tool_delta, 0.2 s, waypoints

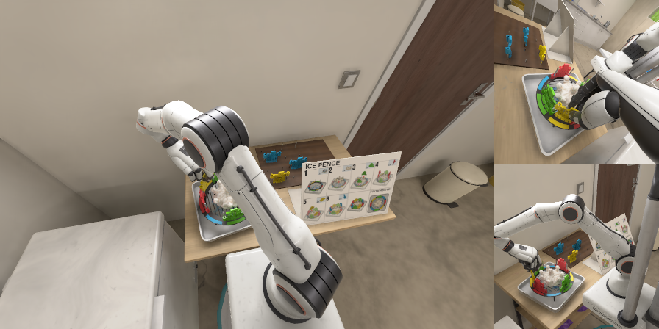R -185 648 471, 7 100 0, 87 -6 -50, 2, tips 21 54 176, 34 76 178, 9 78 177, -14 60 80, -31 59 72. Base. Camera 1634, 0 77 63, 100 0 0

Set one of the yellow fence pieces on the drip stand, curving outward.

R499499515500500500498t502515495i498492497m499493497r500500500l501500501 B500500500
